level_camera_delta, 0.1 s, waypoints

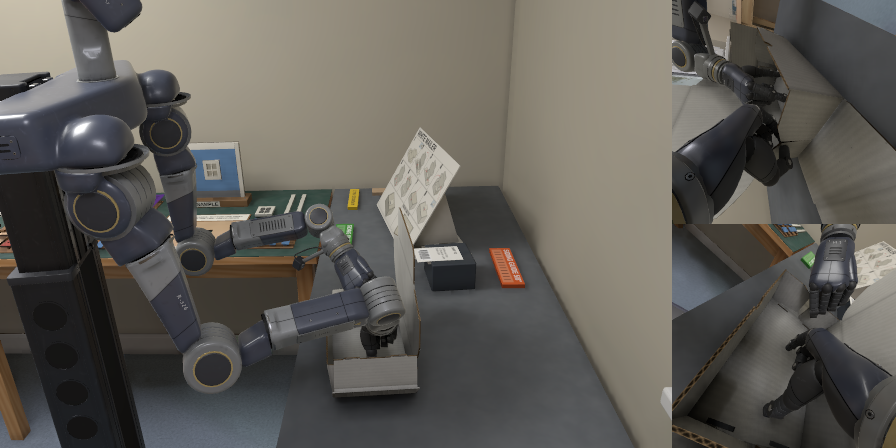R 37 733 982, 0 100 1, -2 -1 100, 66, tips 14 -10 122, 14 98 125, 6 43 74, -10 40 66, -21 39 60. L 55 704 1131, 62 79 0, -3 2 100, 0, tips 17 -37 106, 19 -51 108, 6 -45 62, -10 -43 56, -22 -42 51. Base. Camera 749, -2 40 92, 100 5 0

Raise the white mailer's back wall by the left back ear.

R499441498501501501501t501500501i500503500m500500499r500500500l500500500 L503506500501500503500t503480487i504519485m500500500r500501500l501501500 B500500500
